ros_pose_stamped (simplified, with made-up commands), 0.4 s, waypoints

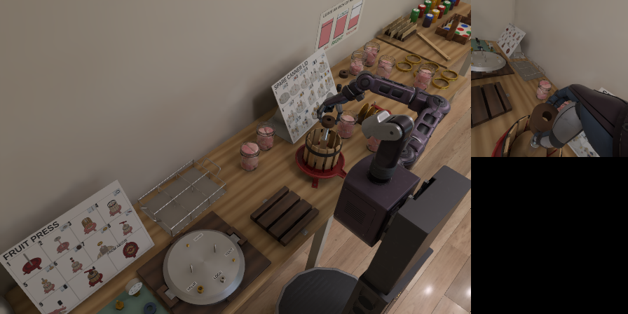R 401 -256 284, -18 31 -93, 84 54 1, 45, tips 13 10 104, 21 67 106, 5 67 105, -8 34 51, -18 34 46. Base. Camera -215 784 1331, 50 -45 -74, -67 -74 0
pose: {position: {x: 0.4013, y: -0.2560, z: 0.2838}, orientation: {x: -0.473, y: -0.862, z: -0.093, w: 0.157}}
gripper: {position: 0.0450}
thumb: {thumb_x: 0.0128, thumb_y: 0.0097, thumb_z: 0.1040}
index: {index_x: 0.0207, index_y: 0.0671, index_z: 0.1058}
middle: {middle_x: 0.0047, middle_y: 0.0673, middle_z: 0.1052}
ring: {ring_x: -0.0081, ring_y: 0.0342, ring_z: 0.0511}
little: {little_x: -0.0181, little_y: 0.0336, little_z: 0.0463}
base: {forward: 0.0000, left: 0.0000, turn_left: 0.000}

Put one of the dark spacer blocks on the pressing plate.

pose: {position: {x: 0.4027, y: -0.2637, z: 0.2834}, orientation: {x: -0.473, y: -0.864, z: -0.094, w: 0.146}}
gripper: {position: 0.0299}
thumb: {thumb_x: 0.0129, thumb_y: 0.0144, thumb_z: 0.1036}
index: {index_x: 0.0207, index_y: 0.0649, index_z: 0.1057}
middle: {middle_x: 0.0052, middle_y: 0.0651, middle_z: 0.1048}
ring: {ring_x: -0.0082, ring_y: 0.0342, ring_z: 0.0509}
little: {little_x: -0.0179, little_y: 0.0336, little_z: 0.0463}
base: {forward: 0.0001, left: 0.0000, turn_left: 0.000}
